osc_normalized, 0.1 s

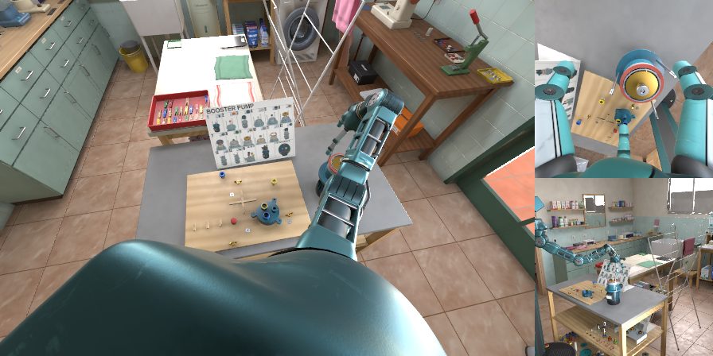R 685 95 303, 5 6 -100, -78 -63 -7, 148, tips 0 -85 153, 73 42 152, -72 42 153. Base. Head 34 57. Camera 88 39 866, 45 31 -84, 56 -83 0

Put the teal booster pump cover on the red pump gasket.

[-0.079, 0.025, 0.006, -0.014, 0.008, 0.049, -0.85, 0.000, 0.047, 0.000, -0.032, -0.020, 0.001, 0.029, -0.016, 0.000, 0.000, 0.000, 0.000, 0.000, 0.000]
